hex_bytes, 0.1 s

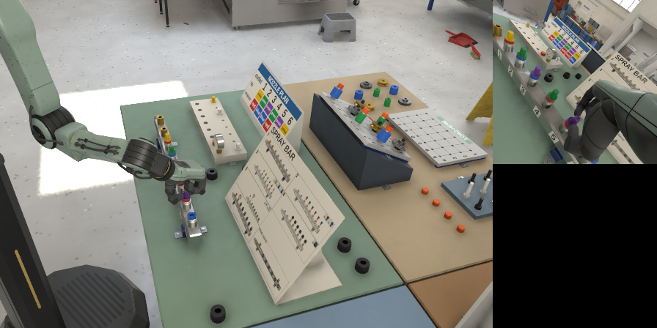R -141 863 957, 4 100 5, 76 -7 65, 12, tips 22 33 129, 24 74 130, 8 54 78, -13 51 70. Base. Camera 977, 2 61 79, 100 -3 0

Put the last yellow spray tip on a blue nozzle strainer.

7FF8047C2800800800DFA8008178068008008008007FA817801804814800800800
